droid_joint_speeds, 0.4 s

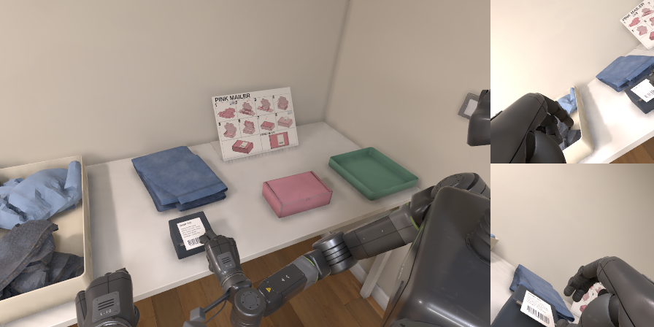R joints 38 -8 -73 81 -58 -104 81, 502 37 137, 69 -38 -61, 54 -30 79, 30, tips 15 24 124, 23 69 125, 6 69 125, -10 40 66, -21 39 60. L joints 76 90 -70 123 88 -33 6, 446 304 293, 37 -21 -90, -79 45 -43, 40, tips 15 -9 124, 15 -84 126, 6 -44 74, -10 -40 66, -21 -39 60. Torso joints 319. Base. Camera 133 426 791, 46 -68 -57, -81 -58 5

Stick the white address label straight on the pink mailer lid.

[0.13, 0.02, -0.40, -0.63, 0.11, 0.05, 0.66, 0.69, 0.000, 0.000, 0.000, 0.000, 0.000, 0.000, 0.000, 0.000, 0.000, 0.000, 0.000, 0.000, 0.000, 0.000, 0.000, 0.00, 0.00, 0.00, 0.00, 0.00, 0.00, 0.00, 0.59, 0.000, 0.000, 0.000, 0.000, 0.000, 0.000, 0.000, 0.000, 0.000, 0.000, 0.000, 0.000, 0.000, 0.000, 0.000, 0.000, 0.000, 0.000, 0.000]
